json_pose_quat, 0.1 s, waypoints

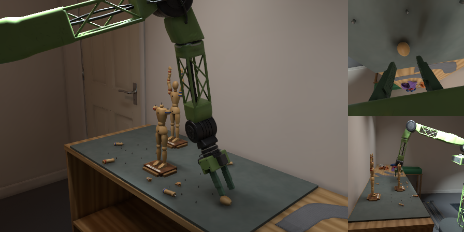R 898 -141 906, 20 -48 -85, 92 39 0, 51. Base. Camera 265 -1010 1487, 42 86 -28, 90 -43 1
{"arm": {"position": [0.898, -0.141, 0.906], "rotation": [0.224, 0.532, 0.802, -0.151], "gripper": 0.051}, "base": [0.000, 0.000, 0.000]}

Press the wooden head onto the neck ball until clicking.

{"arm": {"position": [0.899, -0.141, 0.906], "rotation": [0.226, 0.532, 0.802, -0.151]}, "base": [0.000, 0.001, 0.001]}
